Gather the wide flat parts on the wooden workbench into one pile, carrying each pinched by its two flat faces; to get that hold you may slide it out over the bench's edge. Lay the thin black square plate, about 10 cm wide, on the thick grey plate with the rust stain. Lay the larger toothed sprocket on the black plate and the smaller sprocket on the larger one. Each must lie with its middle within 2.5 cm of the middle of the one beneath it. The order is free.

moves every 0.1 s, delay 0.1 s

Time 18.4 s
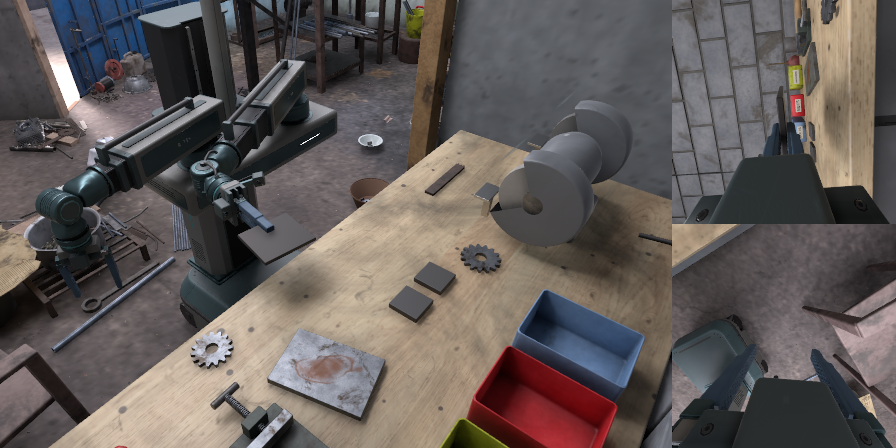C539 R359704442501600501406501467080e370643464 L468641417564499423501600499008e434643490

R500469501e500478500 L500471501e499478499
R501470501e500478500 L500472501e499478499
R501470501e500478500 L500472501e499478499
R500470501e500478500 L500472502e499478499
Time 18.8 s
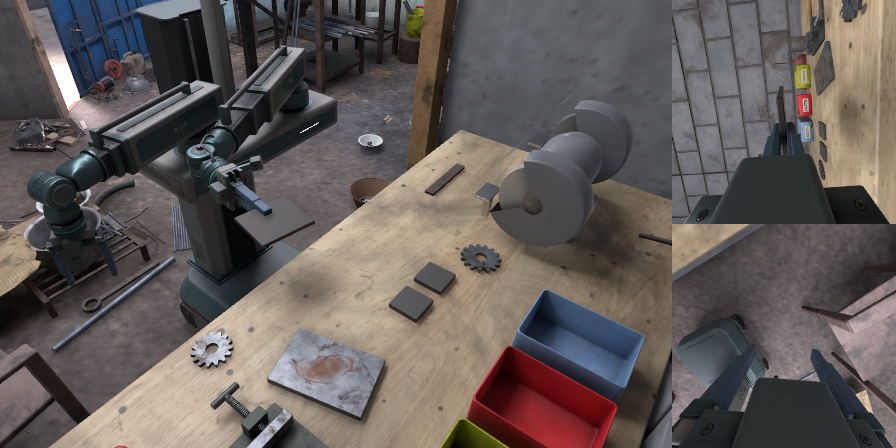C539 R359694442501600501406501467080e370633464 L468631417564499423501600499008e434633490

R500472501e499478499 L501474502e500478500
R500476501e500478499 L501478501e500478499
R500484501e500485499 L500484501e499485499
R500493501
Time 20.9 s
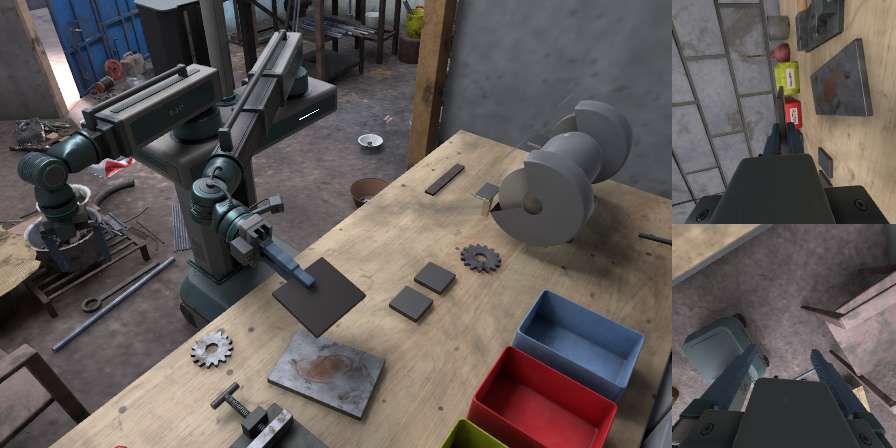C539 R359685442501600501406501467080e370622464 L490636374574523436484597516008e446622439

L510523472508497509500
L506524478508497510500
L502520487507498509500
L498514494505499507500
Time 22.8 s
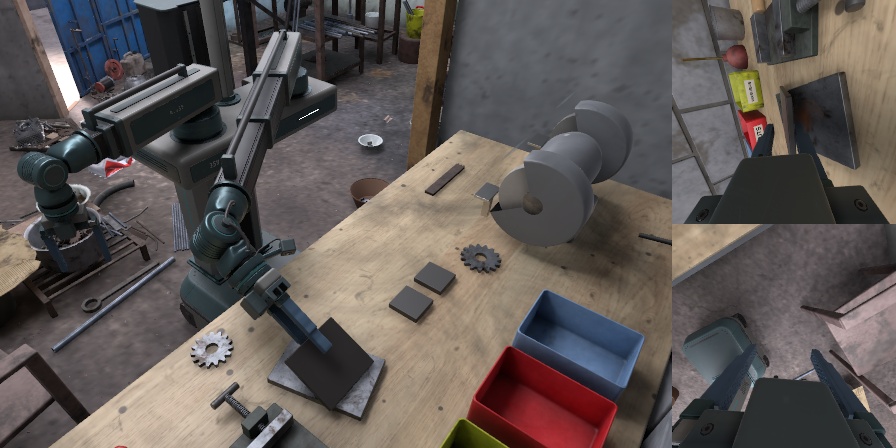C539 R359684442501600501406501467080e370621464 L493654359569551448461586533028e452621418

L493505507502500503500
L491504508502500503500
L490503509
L490501510501500501500
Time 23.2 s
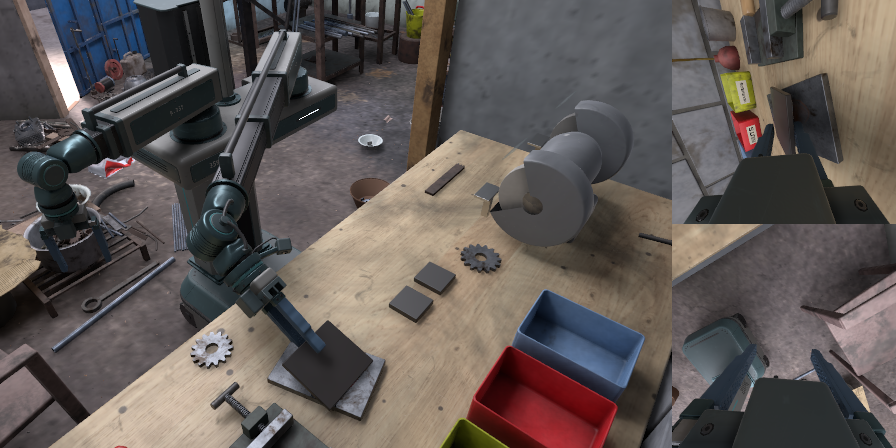C539 R359684442501600501406501467080e370621464 L490657362566556450457583536028e451621419

L490500510501500501500
L490498510
L490494510499500498500
L490487510497500495500
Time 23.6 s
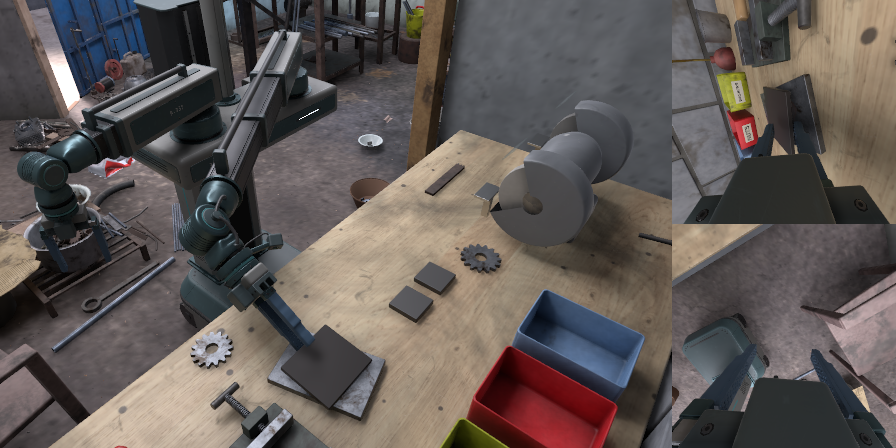C539 R359684442501600501406501467080e370621464 L486657366566556450457583536028e447621422

L492480508494500492500
L496476505492500491500
L499482503495500494500
L500492501498500497500
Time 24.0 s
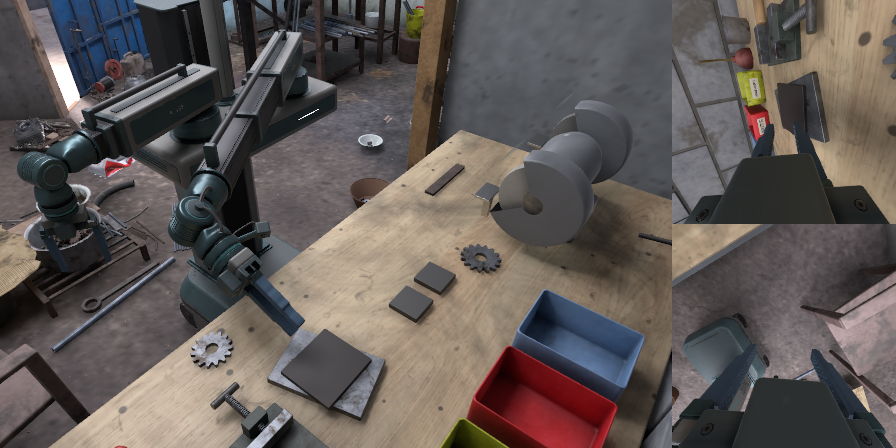C539 R359684442501600501406501467080e370621464 L483650368571545446466589529028e442621427

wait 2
L500498501
hold
L507496504499499499500
L520493508498498498500
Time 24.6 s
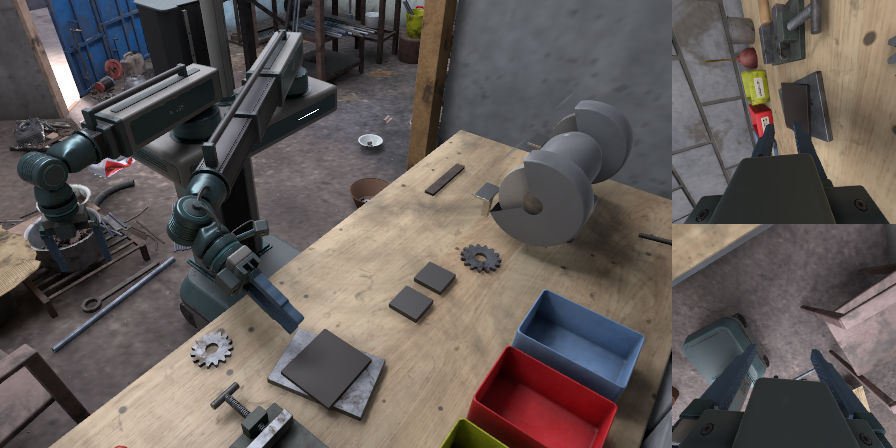C539 R359684442501600501406501467080e370621464 L483649368572543446467590528028e441621428

L533491513497498497496
L542489517497497496500
L546488520497496496493
L548488521497496496500
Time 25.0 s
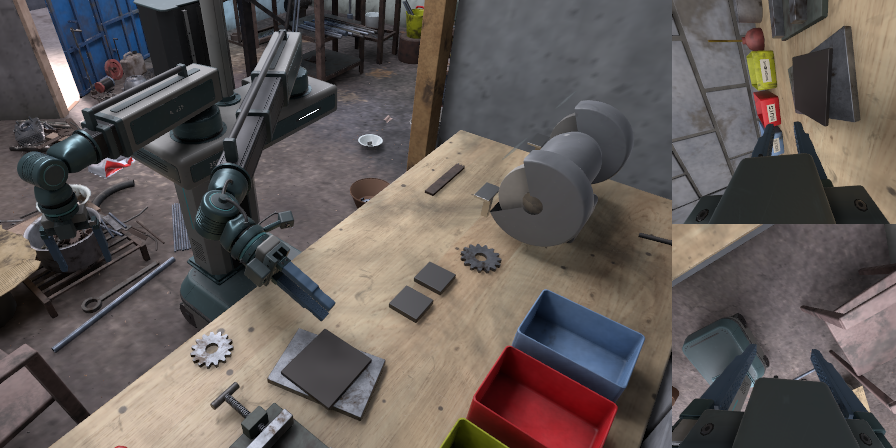C539 R359684442501600501406501467080e370621464 L498645374576538447471593524028e450621432

L547488521497496496500
L547490522497496497500
L547492522498496498495
L546495523499496499500
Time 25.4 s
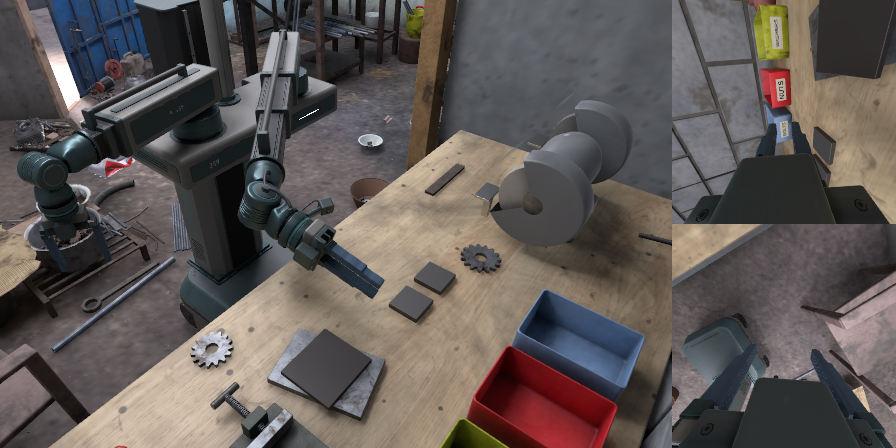C539 R359684442501600501406501467080e370621464 L518642382581532450474595518016e465621438

L545497524500496500497
L545500525500496501500
L545503526500496502500
L544506527501496503500
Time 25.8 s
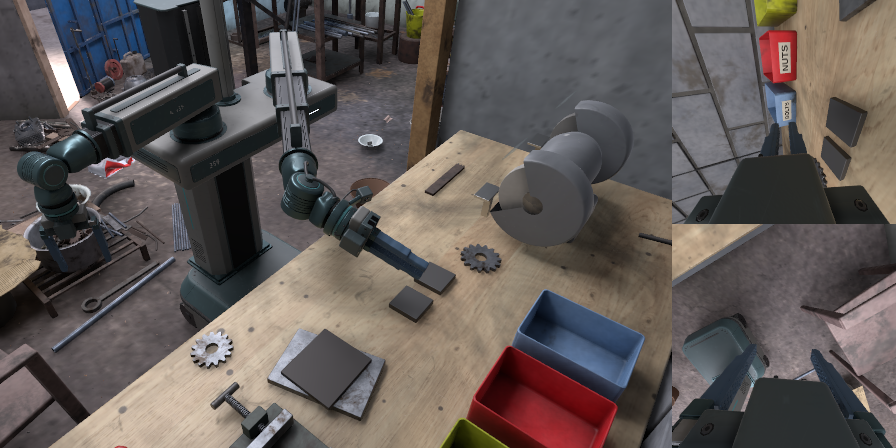C539 R359684442501600501406501467080e370621464 L538642392583532455472595516013e481621445

L543509527502496505496
L542512527503496506500
L541515528503496507500
L539517529503495509500
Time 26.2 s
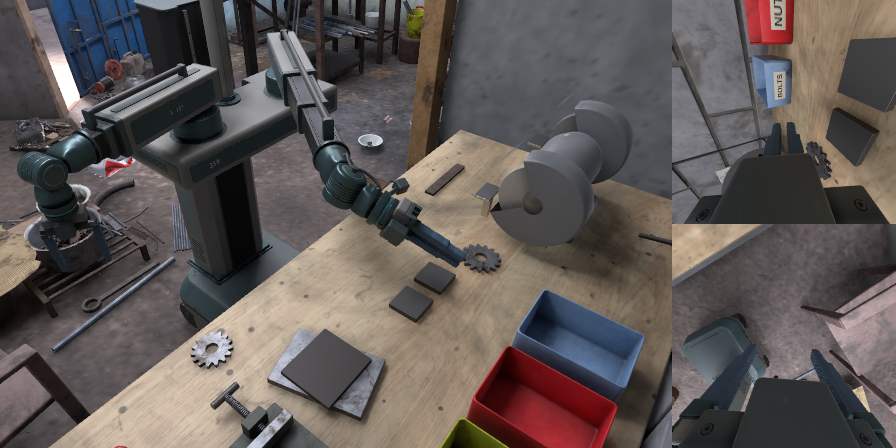C539 R359684442501600501406501467080e370621464 L557647403583540461465592518008e497621452

L538519530504495510500
L536520530504496511500
L533519529504496510492
L527517525503496509500
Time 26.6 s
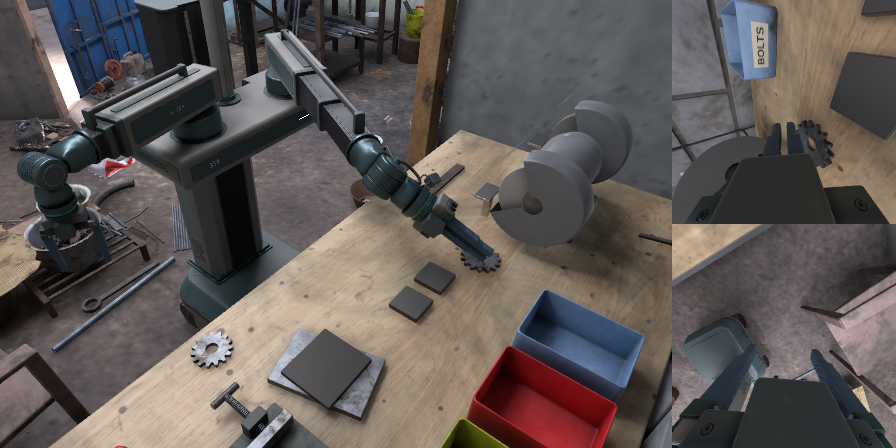C539 R359684442501600501406501467080e370621464 L573655416579553469450585520008e513621459

L518512517502497507500
L508505509
hold
hold
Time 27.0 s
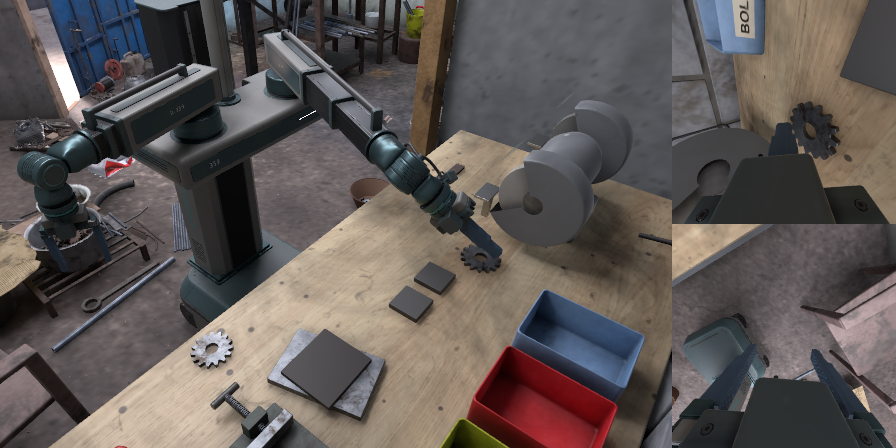C539 R359684442501600501406501467080e370621464 L580660421575561473443580520000e522621462

hold
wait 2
L501504502501500503500
L501509502502500506500
L500509502502500506500
